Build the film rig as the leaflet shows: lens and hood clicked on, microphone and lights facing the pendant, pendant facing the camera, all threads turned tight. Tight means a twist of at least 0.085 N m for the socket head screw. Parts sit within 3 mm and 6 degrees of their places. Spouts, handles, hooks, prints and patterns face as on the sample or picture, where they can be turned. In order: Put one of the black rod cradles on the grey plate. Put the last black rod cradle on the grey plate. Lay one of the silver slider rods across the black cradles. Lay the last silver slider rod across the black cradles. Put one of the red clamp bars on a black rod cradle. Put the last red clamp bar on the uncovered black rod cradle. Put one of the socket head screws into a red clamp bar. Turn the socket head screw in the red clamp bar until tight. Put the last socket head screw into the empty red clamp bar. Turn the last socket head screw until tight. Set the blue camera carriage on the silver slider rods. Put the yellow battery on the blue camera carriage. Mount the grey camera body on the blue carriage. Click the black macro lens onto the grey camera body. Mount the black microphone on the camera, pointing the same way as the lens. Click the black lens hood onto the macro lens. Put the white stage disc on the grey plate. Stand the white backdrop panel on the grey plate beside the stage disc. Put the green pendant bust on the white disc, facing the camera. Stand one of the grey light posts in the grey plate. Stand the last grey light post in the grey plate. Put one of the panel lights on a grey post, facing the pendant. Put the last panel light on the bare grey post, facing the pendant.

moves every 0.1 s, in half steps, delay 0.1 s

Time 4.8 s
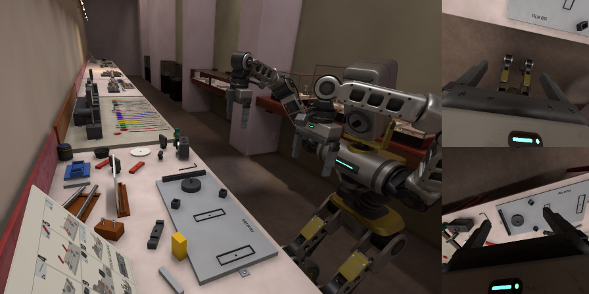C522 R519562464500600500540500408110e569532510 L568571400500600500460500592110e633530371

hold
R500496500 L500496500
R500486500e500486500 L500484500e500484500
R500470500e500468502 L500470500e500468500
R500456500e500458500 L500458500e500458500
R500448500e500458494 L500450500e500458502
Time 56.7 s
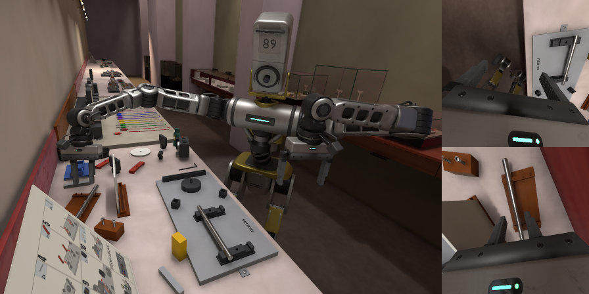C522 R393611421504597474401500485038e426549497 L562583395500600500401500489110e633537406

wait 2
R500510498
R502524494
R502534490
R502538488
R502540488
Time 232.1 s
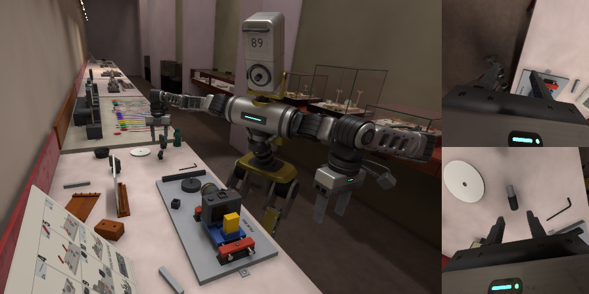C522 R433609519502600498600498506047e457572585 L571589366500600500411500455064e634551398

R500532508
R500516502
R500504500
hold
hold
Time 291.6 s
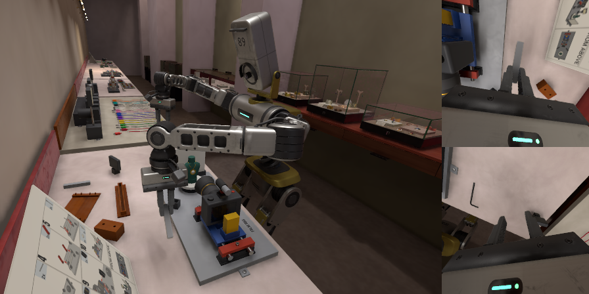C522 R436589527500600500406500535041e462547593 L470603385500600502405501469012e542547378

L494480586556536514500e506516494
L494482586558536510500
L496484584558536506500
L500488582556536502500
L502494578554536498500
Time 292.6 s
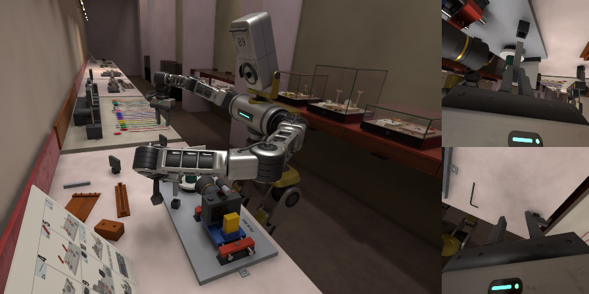C522 R436589527500600500406500535041e462548593 L469602421518564575403500523012e531563382

L500514500
hold
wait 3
L500502500
L500508500500502500500
L502512498
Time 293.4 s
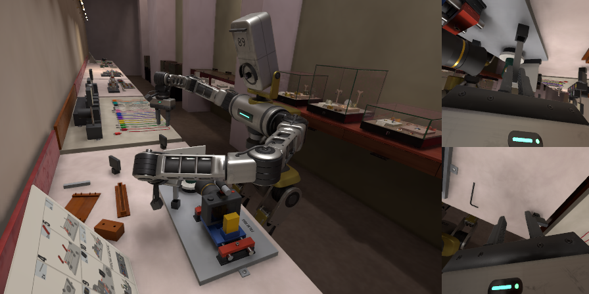C522 R436589527500600500406500535041e462548593 L469605421518564575403500523012e531564382

L502512498
L500510498
L500512500498500502500
L500512502
L500512500500500500500
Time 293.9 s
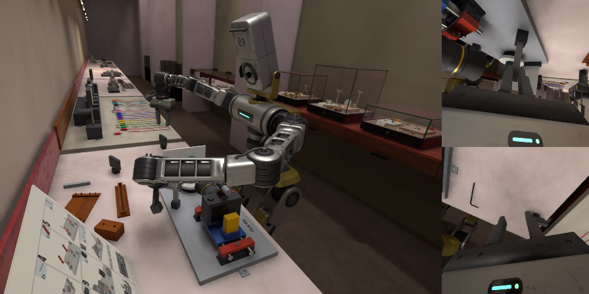C522 R436589527500600500406500535041e462548593 L469608421518565574403500524012e531566382

L500510500
L500512500
L500512500
L500512500
L500510500
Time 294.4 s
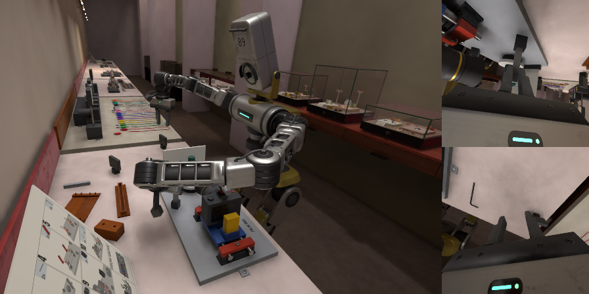C522 R436589527500600500406500535041e462548593 L469611420518565574403500524012e531567382

L500510500
L500510500
hold
L500504500
hold
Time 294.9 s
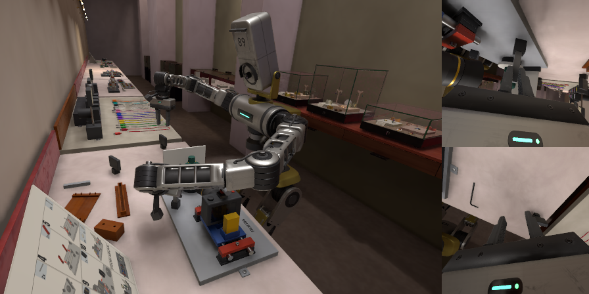C522 R436589527500600500406500535041e462548593 L469613420518564574403500524012e531568382

hold
L500500500500500500500
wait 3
L500502500500500500518
R500498498 L500502498
R496490494498502500500 L498498492
R490480488496504502500 L496488484
R475474469492508504500 L495476476
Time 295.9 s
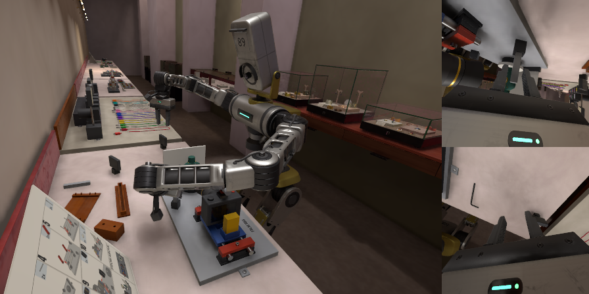C522 R435588526500600499407500536041e461547592 L469613419519564574403500524030e530568382

R457474447486514508500 L495468468
R438482424478522511500 L499458466496500500500
R427490408474526513500 L509450466492500502500
R421500402472528515500e471492447 L529444457480500505500
R417506400471530519500e473494447 L552442443470500507500
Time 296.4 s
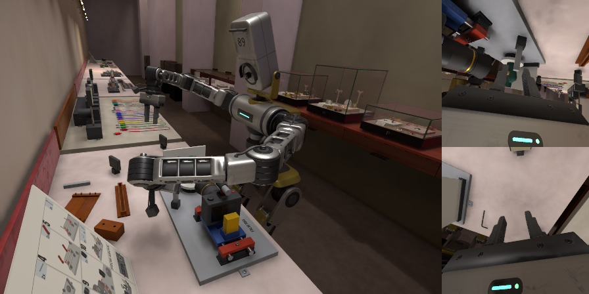C522 R420583508490598482414500551041e454544580 L470602411518568571403500524030e533561380

R415512402473530521500 L568446432462500509500
R415518402473528523500 L578456428458500511500
R417524404475528523500 L584464426454500511500
R417528406475530525497 L588470426452500511500
R419536408477528525500 L590478427450502511500
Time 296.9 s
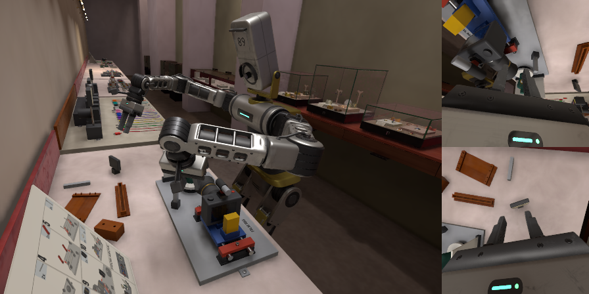C522 R398587481465587467431500573038e447546563 L490589392509591540403500524030e558551373

R421542410479528525500 L588486428452502511500
R422552416483526526500e489524412 L576496438458500509500
R428560420485524526500e495534410 L561506452466500507500
R438572432487522524500e499546410 L539514469480500503500
R449582447489518518500e504556420 L520516485490500502500
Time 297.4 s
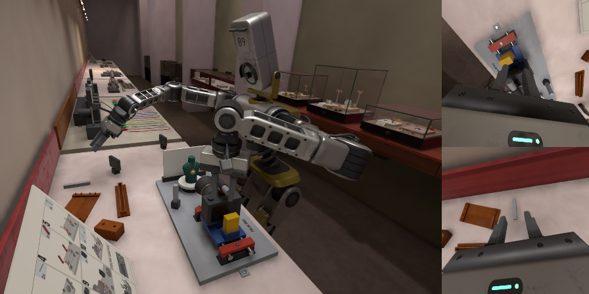C522 R377600459439571465451500587038e444555539 L510588376501600502403500524030e579553373

R467578467494510512500 L506512494
R484566484496506508500 L502504500
R494548496
R498532500
R500516500
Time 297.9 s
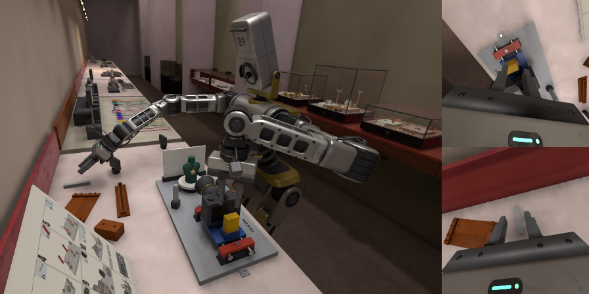C522 R371617452431564467458500591038e446565530 L512590375500600500403500524030e581554374

hold
hold
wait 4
R500500502
hold
hold
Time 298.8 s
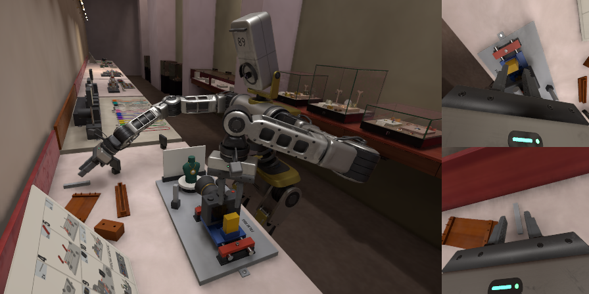C522 R371619453431564467457500590038e446566530 L511590375500600500403500524030e581554374

hold
R500508500
R500518502
R500530502
R500536502
R500536500
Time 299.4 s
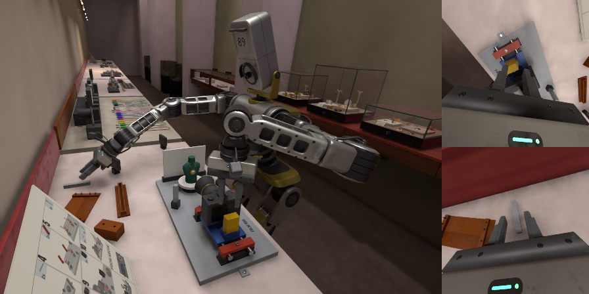C522 R371624453431564467457500590038e446569530 L511590375500600500403500524030e581554373

R500534500
R500528500
R500522500
R500510500
hold
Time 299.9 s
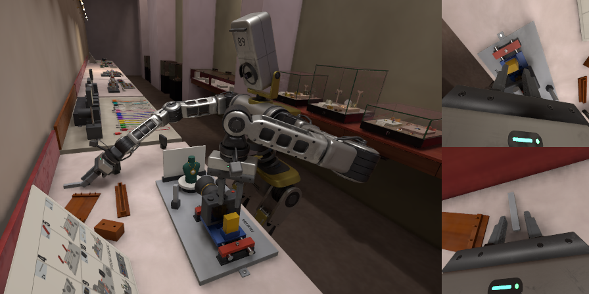C522 R371631453431564467457500590038e447573528 L511590375500600500403500524030e581554374

hold
R500500500500500500463
hold
R500500500
hold
hold
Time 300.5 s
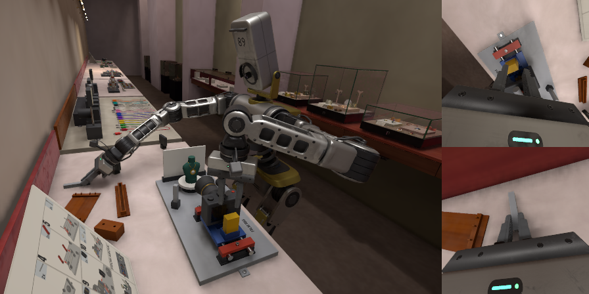C522 R371631453431564467457500590013e447573528 L511590375500600500403500524030e581554374

hold
R500490500 L500490500
R500478500 L500478500
R498458500 L500460500
R500440500 L500450500
R500418500 L500456500
R500400500e494442514 L500472502e494482502
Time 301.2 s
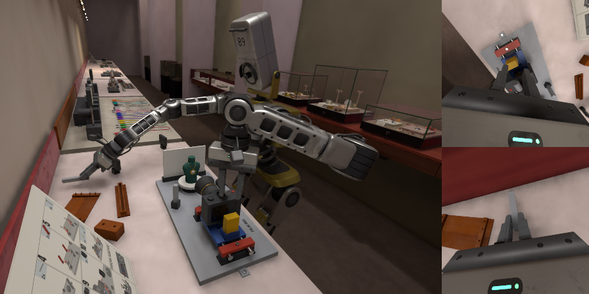C522 R371620453431564467457500590013e445566531 L511581375500600500403500524030e578551373

R500390500 L500486500e500486502
R500388500 Le498498500
R500388500
R498392500
R498408500
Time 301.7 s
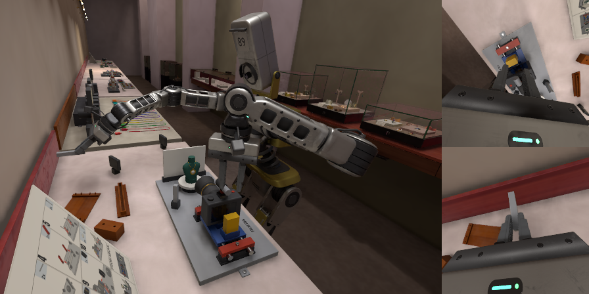C522 R371594453431564467457500590013e445553533 L511578375500600500403500524030e578550374

R500428498
R500450498
R500470500
R500486500
hold
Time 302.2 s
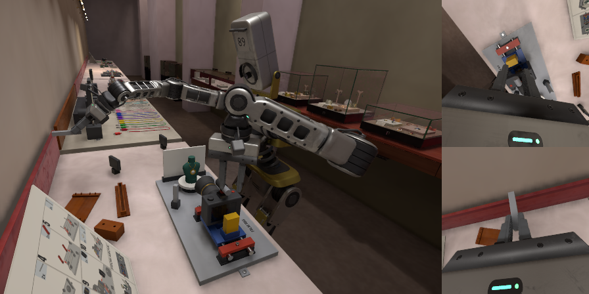C522 R371576453431564467457500590013e447546532 L511578375500600500403500524030e578550373

hold
hold
B495500500
B483500500
B469500500
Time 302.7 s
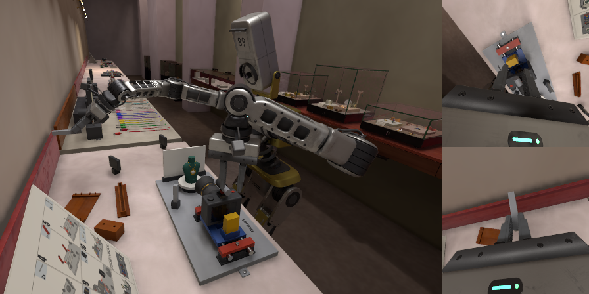C522 R373576454431565467457500590013e449546534 L513579376501600500403501524030e581550375

B460500499
B463500499
L500500500 B476500500
hold
hold
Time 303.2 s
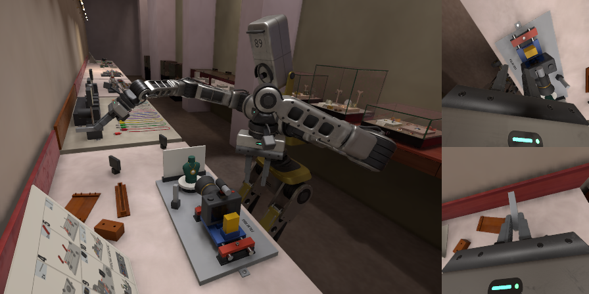C522 R388575461431564467457500590013e463546541 L528578383500600500403500524030e594550381

hold
hold
hold
hold
R502488500500498500500
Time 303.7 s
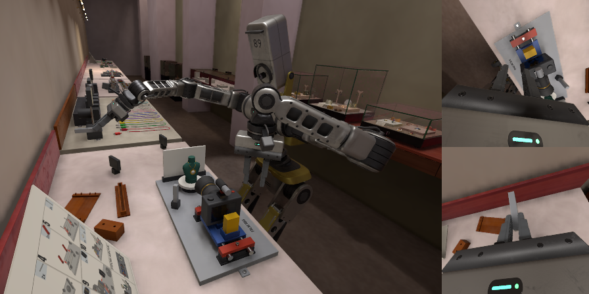C522 R387576461431564467457500590013e462546540 L527578382500600500403500524030e593550381

R510476498502492498500
R528464495504478492500
R546462489508464486500
R562464486513450482500
R574474486517440482500
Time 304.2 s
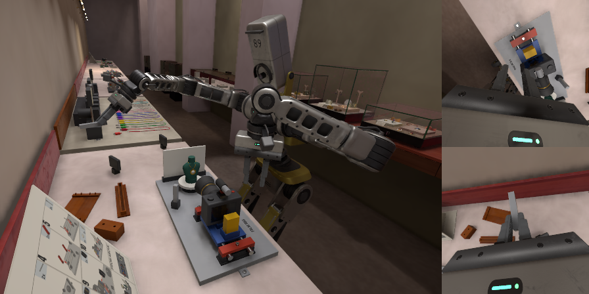C522 R394568459443571458440500580013e462543543 L527578382500600500403500524030e594550381

R580482488519436483500
R582488488522434485500
R582492488524434487500
R582496490524434491500
R580498494526434495500
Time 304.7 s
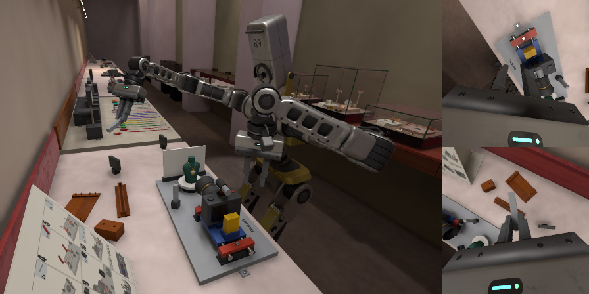C522 R416564456483586451405500532013e463541540 L527578382500600500403500524030e594550381

R580500496526436497500
R578502496526436499500
R576504496528434503500
R574504498526434507500
R572506498526436509500
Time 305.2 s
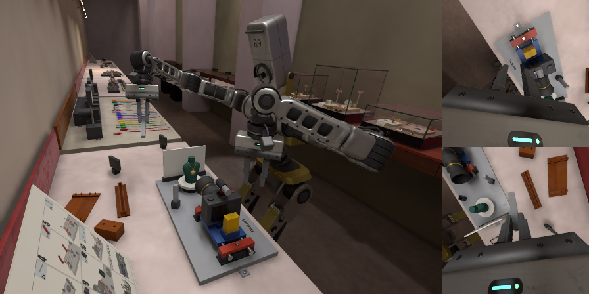C522 R439565455509596475406500466013e468537527 L527578382500600500403500524030e594550381

R570508498524436513500
R570508496522434515500
R568510496519434519500
R566512496517436521500
R564512494513436522500e512476496
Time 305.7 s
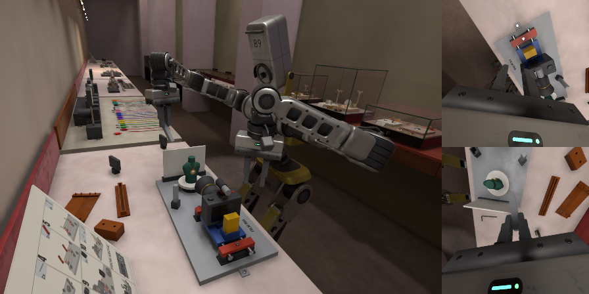C522 R458567454501600498443499418013e472534522 L527578382500600500403500524030e594550381

R564512494511436522500e512474498
R564514492509436522500e510480498
R562518490507436524500
R564520488503436526500
R564520486499436526500
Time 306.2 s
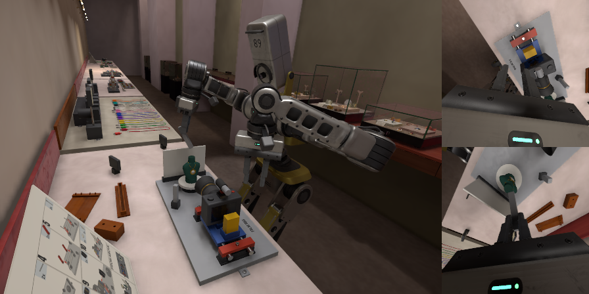C522 R475572451477597500500500400013e474529521 L527578382500600500403500524030e594550381

R564522484495436526500
R566524484493436524500
R569528482489436522500
R569534480487436522500
R571542480485436522500
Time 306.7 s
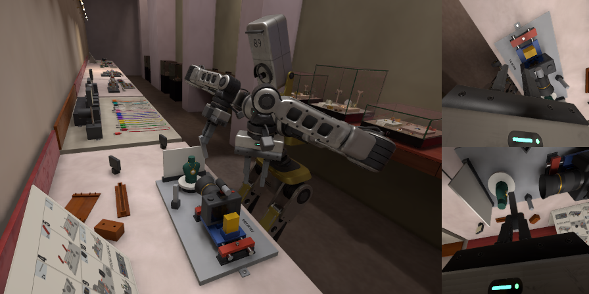C522 R493579447462589474557500418013e474529521 L527578382500600500403500524030e594550381

R573548480481436519500
R569564482482438515500
R562576484482446511500
R546576489488462506500
R526566495492480502500
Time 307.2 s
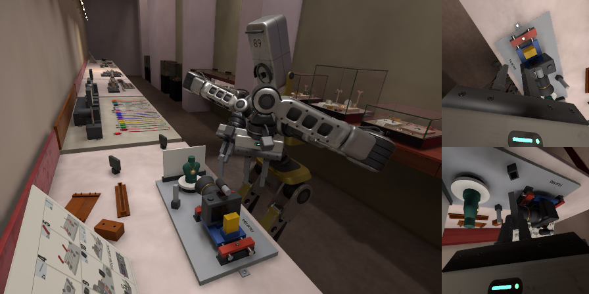C522 R510597442472578443590500456013e472538519 L527578382500600500403500524030e594550381

R508548498496492500500
R502532500
R500514500
R500504500
hold
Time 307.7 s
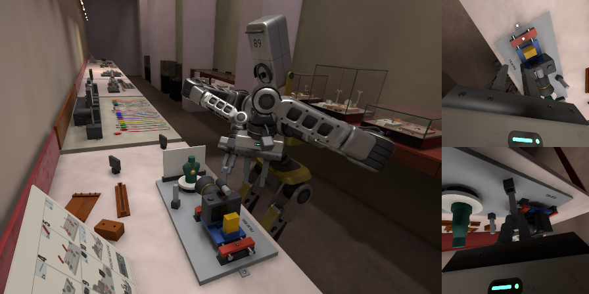C522 R511605442474577441591499460013e471543518 L527578382500600500403500524030e594550381

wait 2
R498502500
R498506500
R498510500500500502500
R498512500
R498512500
R500510500
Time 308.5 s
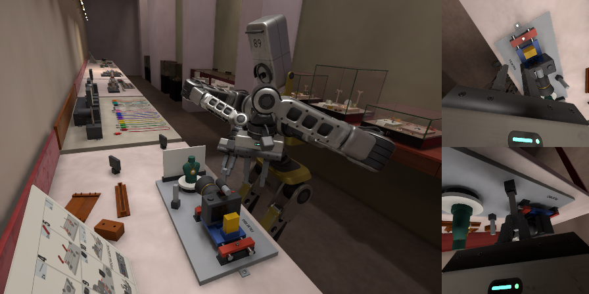C522 R511606442474576441591500459013e471544517 L527578382500600500403500524030e594550381

R500510500
R500512500
R500512500
R500512500
R500510502
